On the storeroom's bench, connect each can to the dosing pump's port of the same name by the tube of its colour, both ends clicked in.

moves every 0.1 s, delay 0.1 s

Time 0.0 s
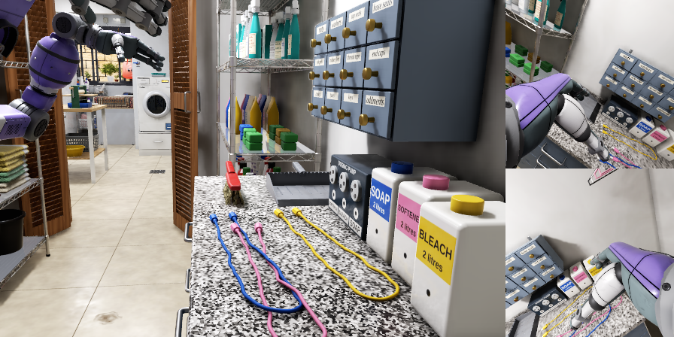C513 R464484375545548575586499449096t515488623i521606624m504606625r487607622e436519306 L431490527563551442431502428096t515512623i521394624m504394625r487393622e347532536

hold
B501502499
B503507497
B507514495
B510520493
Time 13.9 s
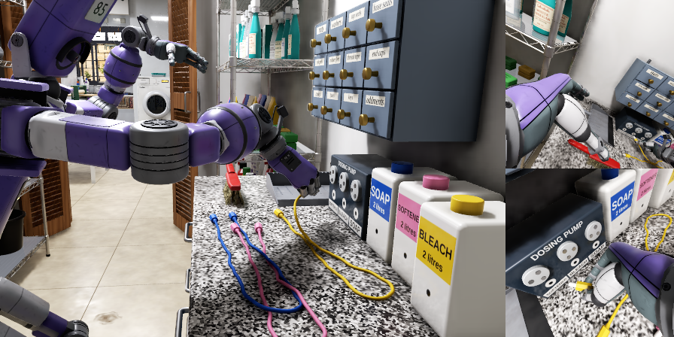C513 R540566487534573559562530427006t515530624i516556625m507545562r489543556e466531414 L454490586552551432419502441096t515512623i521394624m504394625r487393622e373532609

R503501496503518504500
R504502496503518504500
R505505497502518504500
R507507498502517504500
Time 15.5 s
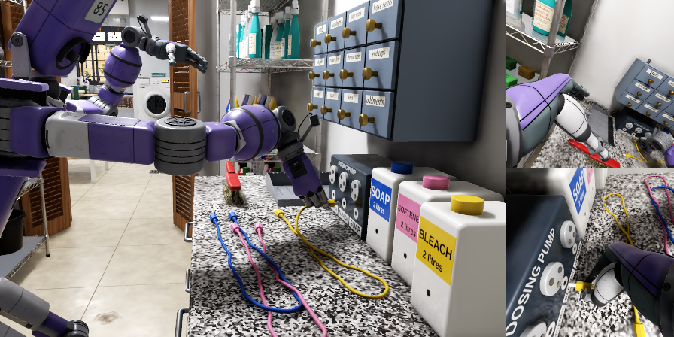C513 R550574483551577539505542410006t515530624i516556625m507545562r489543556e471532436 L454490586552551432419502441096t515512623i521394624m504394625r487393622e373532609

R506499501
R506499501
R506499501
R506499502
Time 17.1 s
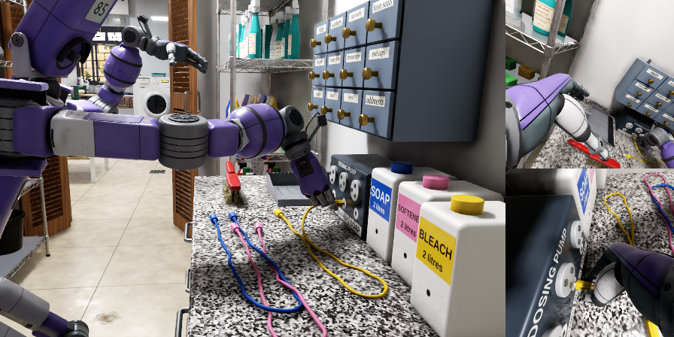C513 R553574485555575536501542409008t514530624i516560626m507545562r489543556e471532441 L454490586552551432419502441096t515512623i521394624m504394625r487393622e373532609

R495499499500502499500t499495500i499506500m500500502r500499502
Rt500497500i499507500r500499505
Rt501500501m500499507r501499505
R500500500t501503501i500495500m500499510r501498508
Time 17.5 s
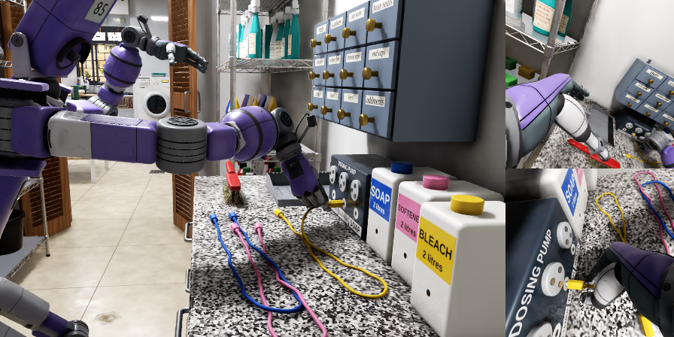C513 R550574484559574533499542409014t514525624i515564626m507545564r489542558e471533438 L454490586552551432419502441096t515512623i521394624m504394625r487393622e373532609

R499501501t501505501i500495500
R498502501t501506500i501494500
R499502501t501506500i501494500
R501501500t500505500i501494500
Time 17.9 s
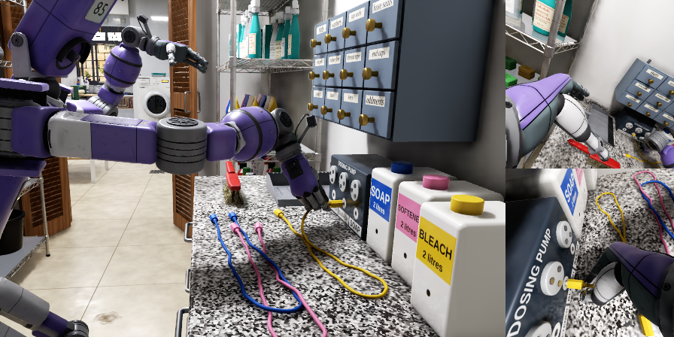C513 R549574485559574533498542409007t515530625i515561626m507544574r490540566e471533438 L454490586552551432419502441096t515512623i521394624m504394625r487393622e373532609

R502500500t500505500i501494500
R502500500t500505500i501494500
Rt500505500i500499500
Rt501507498i501491497
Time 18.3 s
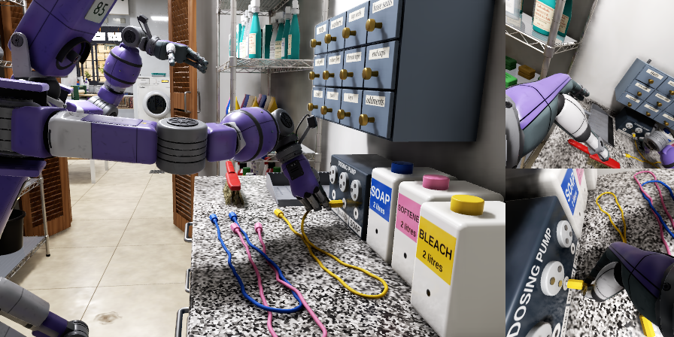C513 R550574484559574533498542409000t515536625i516556627m507544574r490540566e471533439 L454490586552551432419502441096t515512623i521394624m504394625r487393622e373532609

Rt502516495i503482494m500500498r500500498
Rt503524491i505475490m500500497r500500497
Rt503525490i504475489m500500497r500500497
R502499501500501500500m500500497r500500497
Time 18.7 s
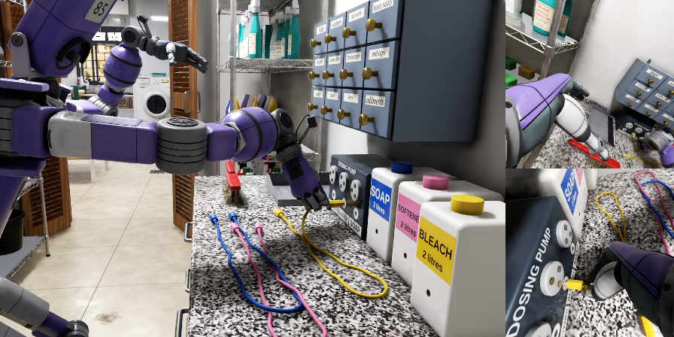C513 R550574484559574533498542409000t515536625i518553626m507544572r490540564e471533439 L454490586552551432419502441096t515512623i521394624m504394625r487393622e373532609

R504498501500503501500m500500497r500500497
R506496501500504502500m500500497r500500497
R509496502500503501500m500500497r500500497
R511498502
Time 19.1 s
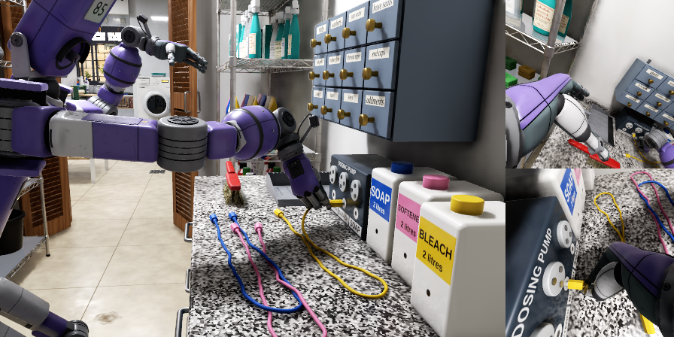C513 R550573485558575531494542409000t513538624i516553626m507544568r490540560e471532443 L454490586552551432419502441096t515512623i521394624m504394625r487393622e373532609

R512499502t504523491m500500497r500501498
R512498503
R511498504
R510497503m500501498r500501498
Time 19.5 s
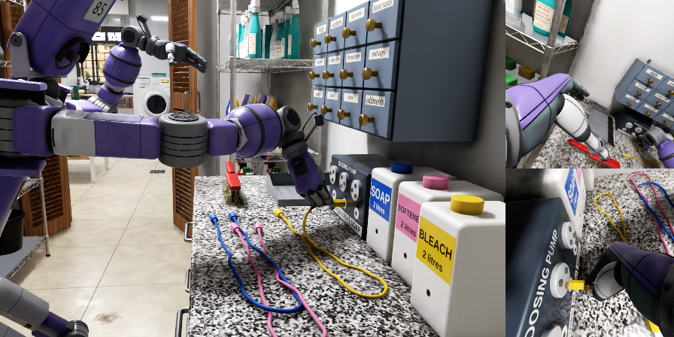C513 R552573485558576530493541409000t512540624i516555627m507544565r490541558e471531446 L454490585552551432419502441096t515512623i521394624m504394625r487393622e373532609

hold
R510498502
Rr499502499
hold
R510498502
R509498502
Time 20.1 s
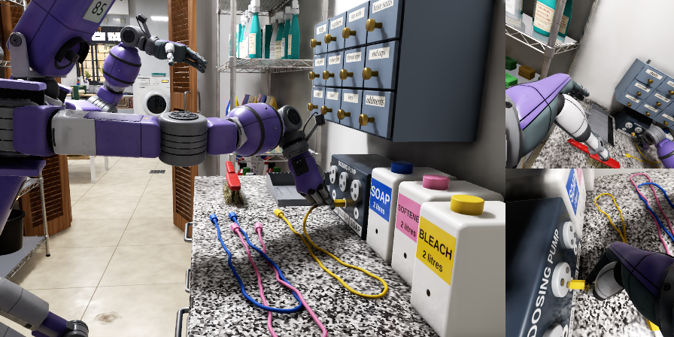C513 R552573485557576530492541409000t511540624i516556627m507545563r489543555e471531447 L453490585552551432419502441096t515512623i521394624m504394625r487393622e373532609

R506499501
R502499500
R500500499500497497500
R498500498500496497500
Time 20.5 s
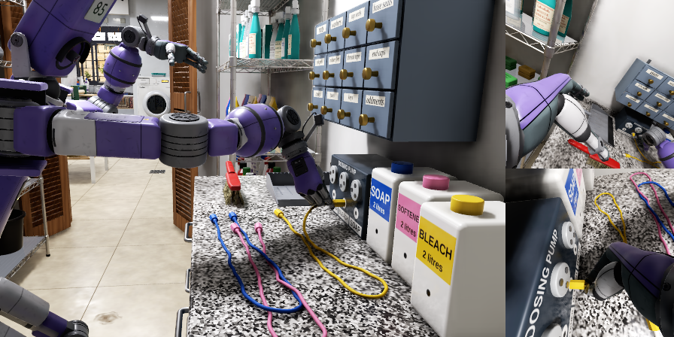C513 R552573485558575530493542409000t511540624i516556627m507545563r489543555e471531445 L454490586552551432419502441096t515512623i521394624m504394625r487393622e373532609

R498500498501497498500
hold
hold
R500499500t505521492i505474489
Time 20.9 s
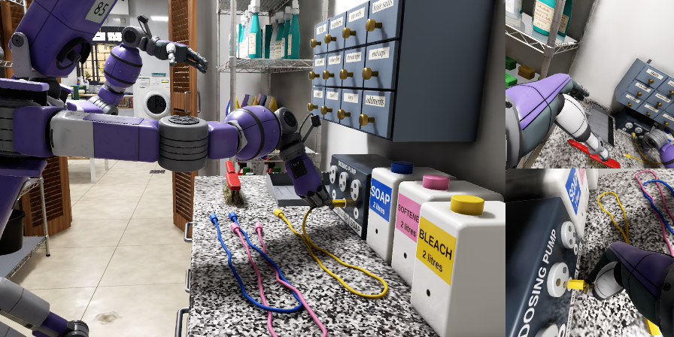C513 R552574485559574533497542409000t513539624i516555626m507545563r489543555e471532441 L454490586552551432419502441096t515512623i521394624m504394625r487393622e373532609

R501499500t504511495i503485494m500499502r501499503
Rt503492500i500507500m500499506r500499505
R500498499t503479500i499521499m499499510r500498508
R497495497499498499500t502477500i498523498m499500509
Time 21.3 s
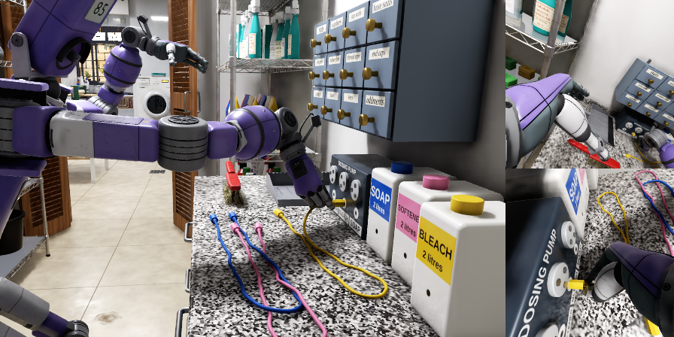C513 R552573485559574533497542409007t515531624i516562626m506544569r490542561e471532441 L454490586552551432419502441096t515512623i521394624m504394625r487393622e373532609

R492493495499496499500m500499504r500499505
R486490492499492499500t500494500i500506500m500500502r500499503
R482488491498489498500
R482489492498486497500
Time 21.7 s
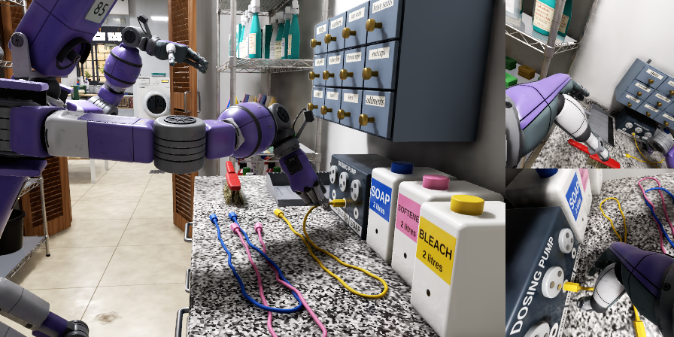C513 R547570482557573537506541409031t515515624i515578625m506543574r490540566e471531434 L454490586552551432419502441096t515512623i521394624m504394625r487393622e373532609

R485492495497483497500i500499500
R488495497497482497500
R490497500497483496500
R492498501497483496500
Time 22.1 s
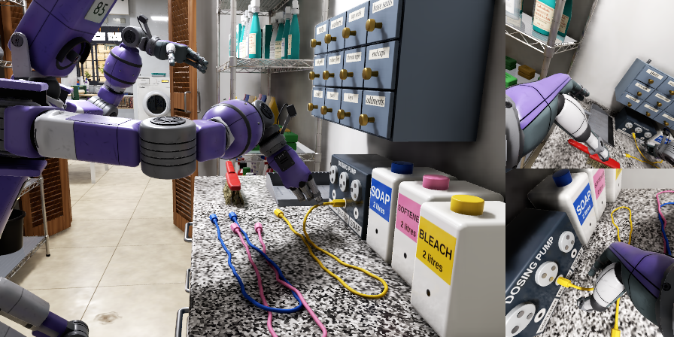C513 R540566481550572548534535413030t515516624i515577625m506544574r490540566e468531418 L454490586552551432419502441096t515512623i521394624m504394625r487393622e373533609

R494498502497482497500
R494499502497482497500
R494499502498482496500
R494499502498483496500
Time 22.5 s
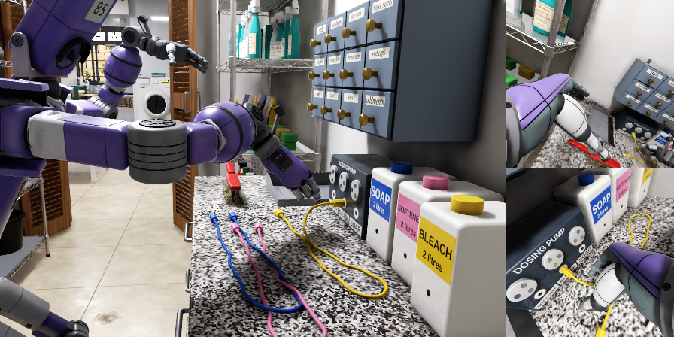C513 R537566482540572557558529424030t515516624i515577625m506544574r490540566e465531410 L454490586552551432419502441096t515512623i521394624m504394625r487393622e373533609

R494499503497483497500
R494499503497482497500
R495499503497482496500
R495499502497483496500
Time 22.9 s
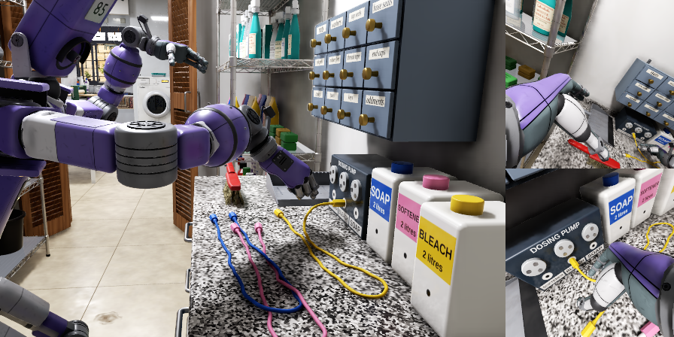C513 R534565484529573562575523438030t515516624i515577625m506544574r490540566e463531406 L454490586552551432419502441096t515512623i521394624m504394625r487393622e373532609

R494499503497483496500
R494499503498482496500
R495499503498482497500
R495500503497483497500
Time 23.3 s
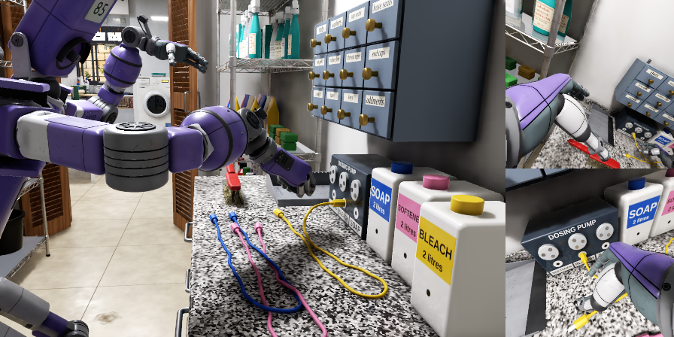C513 R531565485516574565590515460030t515516624i515577625m506544574r490540566e460531401 L454490586552551432419502441096t515512623i521394624m504394625r487393622e373532609

R495500503497483496500
R494501504497482496500e496496493
R494502504497482496500
R494503504497483496500
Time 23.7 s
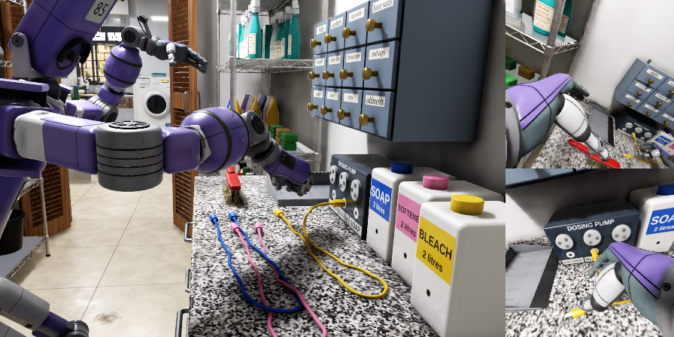C513 R528565487503577564598509484030t515516624i515577625m506544574r490540566e459530398 L454490586552551432419502441096t515512623i521394624m504394625r487393622e373533609

R493505504497483497500
R493506504497483497500
R494506504498483496500
R494506504498484496500
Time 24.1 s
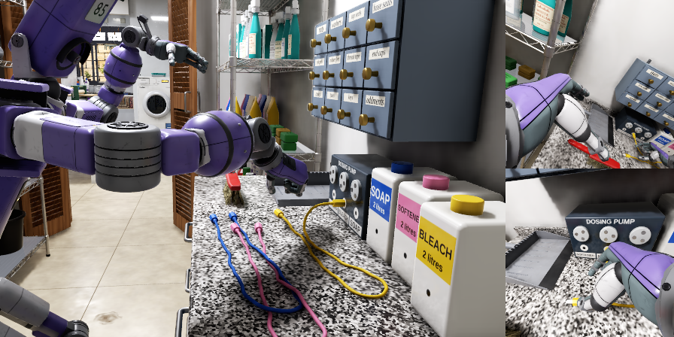C513 R525568489490580559599503513030t515516624i515577625m506544574r490540566e458531397 L454490586552551432419502441096t515512623i521394624m504394625r487393622e373533609

R494506504498487497500
R496505503498491498500
R498503502499494499500
hold
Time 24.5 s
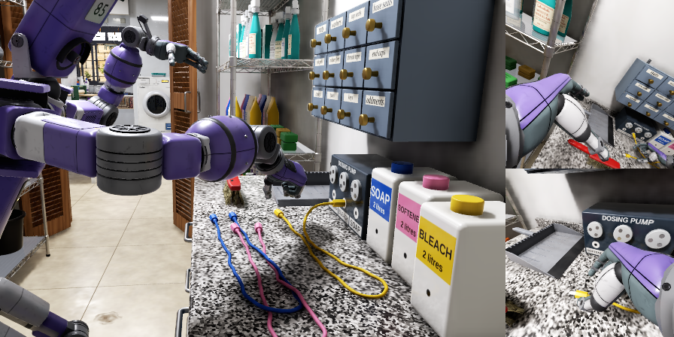C513 R523570490485582556596500527030t515516624i515577625m506544574r490540566e458532398 L454490586552551432419502441096t515512623i521394624m504394625r487393622e373533609

hold
hold
R500504500t500505500i500495500
R500509501500499500500
R500516503i500495500
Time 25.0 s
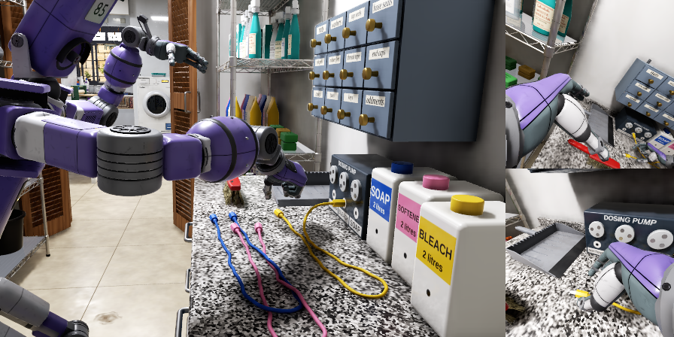C513 R523571490484582555596500528028t515517624i515576625m506544574r490540566e458532398 L454490586552551432419502441096t515512623i521394624m504394625r487393622e373533609

R500521505t500504500i500495500
R501522506i500495500
R501520505499499500500t500504500i500495500
R501514504t500504500i500495500
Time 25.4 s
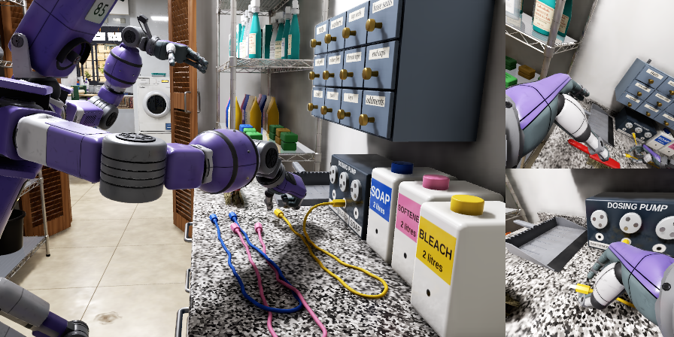C513 R523579492483582555596500529020t515522624i516570626m506544574r490540566e459536400 L454490586552551432419502441096t515512623i521394624m504394625r487393622e373533609

R500509503500500500500t500504500i500495500
R500505502t500504500i500495500
Rt500504500i500495500
Rt499504500i500494500
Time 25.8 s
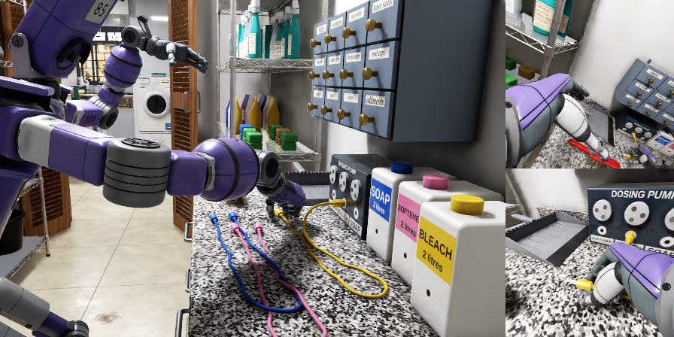C513 R523583493483582555595500530013t516526624i516564626m506544574r490540566e460538402 L454490586552551432419502441096t515512623i521394624m504394625r487393622e373533609

Rt499505500i500494500
Rt499505500i500494500
R500497499500501500500t500506499i501493498e500495499
R501492498500502500500t501516495i503483493m500500497r500500498
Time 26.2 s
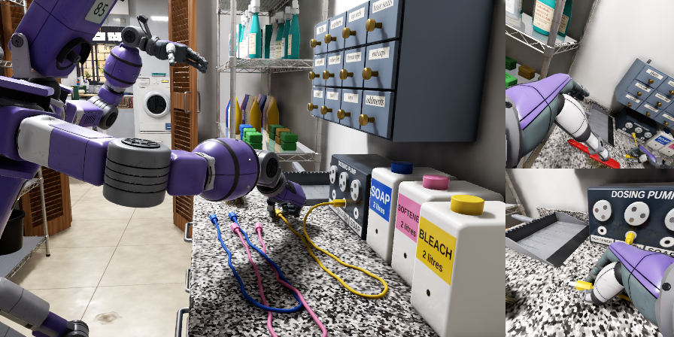C513 R523583493483582555595500530007t516529625i515559626m506544574r490540566e460538402 L454490586552551432419502441096t515512623i521394624m504394625r487393622e373533609

R501481497501505501500t503525490i505475488r500500497
R500470495501508501500t502516494i503485494m500500497
R502465486501511501500t501513496i502489496m500500497r500500497
R505469474501515502500m500500497r500500497
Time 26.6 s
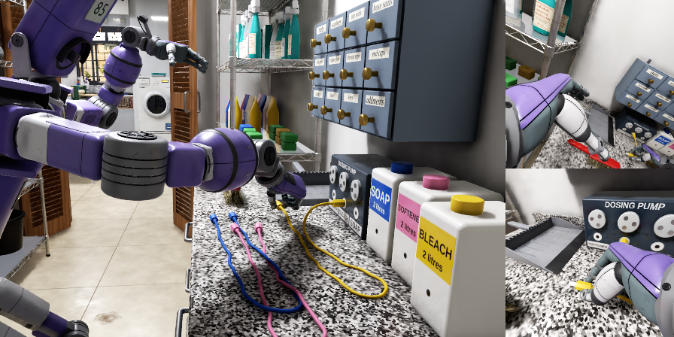C513 R523576492486581557597501523006t516530624i516557625m506544572r490540563e459534400 L454490586552551432419502441096t515512623i521394624m504394625r487393622e373533609

R507481463501517503500t501514496i502487495m500500497
R508491456502518503500t501513496i502488495m500500497r500501497
R509498452502518503500m500500497
R509501451501518503500m500500497r500501497
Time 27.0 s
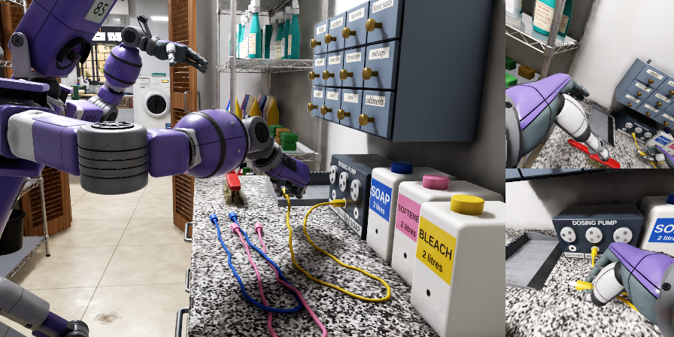C513 R526566477498580560600504498006t516530624i516557625m506544568r490541560e453530391 L454490586552551432419502441096t515512623i521394624m504394625r487393622e373533609

R509500451501519503500m500500497
R509500453501518503500m500500497r500501498e484494484
R509501453501518503500
R510500452501519502500
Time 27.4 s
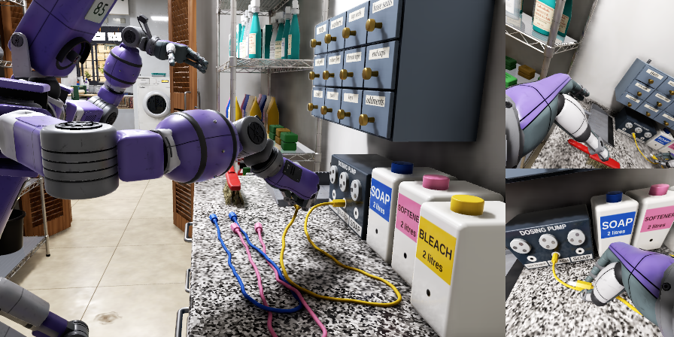C513 R531566456511579561595509471006t516530624i516558625m506544564r490542557e446529383 L454490586552551432419502441096t515512623i521394624m504394625r487393622e373533609

R509500452501518502500
R509500452502518503500
R509500453502518503500
R510500452501519503500
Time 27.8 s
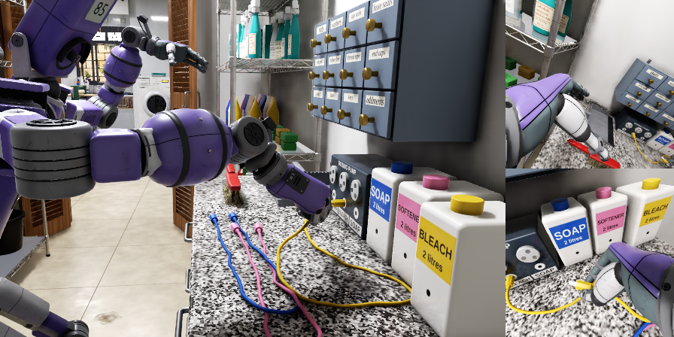C513 R535566435525578558583513447006t516530624i516558625m506544563r490542556e440528378 L454490586552551432419502441096t515512623i521394624m504394625r487393622e373533609

R510500452501519503500
R509500454501518502500
R509500453501518502500
R510500453501519503500
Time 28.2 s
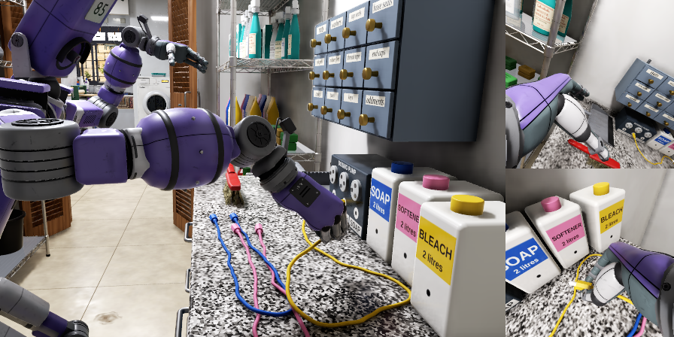C513 R540566414537578551565518426006t516530624i516558625m506544563r490542556e437528376 L454490586552551432419502441096t515512623i521394624m504394625r487393622e373533609

R510500453501519503500
R510500454501518502500t502514496i502487495m500501500r500501499
R510501455501518502500t502513496i501488496e508497505
R512503458501519503500t502514496i502487496
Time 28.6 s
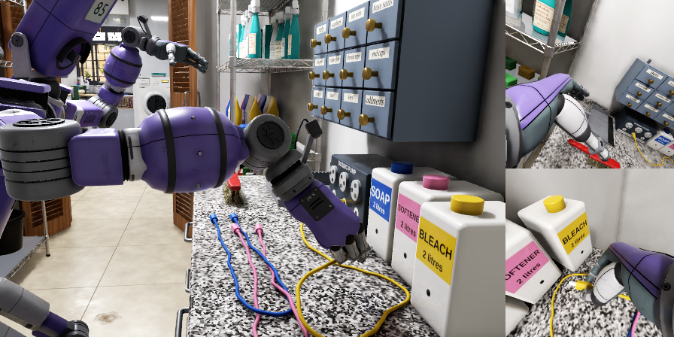C513 R545566390548578540538523410006t516530624i516558625m506545563r490543556e439527377 L454490586552551432419502441096t515512623i521394624m504394625r487393622e373533609

R513507469501517502500
R515515482501515502500t502517495i503484494
R514515492500512502500t501514496i502486495
R509511499500507501500
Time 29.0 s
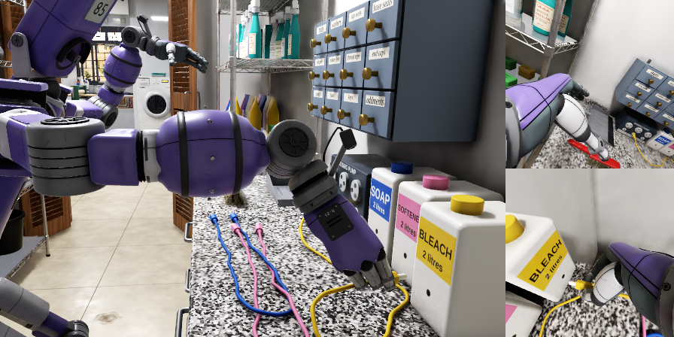C513 R551571378553579529514526404006t517531624i517558626m506545563r490543555e447528384 L454490586552551432419502441096t515512623i521394624m504394625r487393622e373533609

R505507500500504500500t501512496i501487495
R503503500500502500500
Rt501512497
Ri502488496
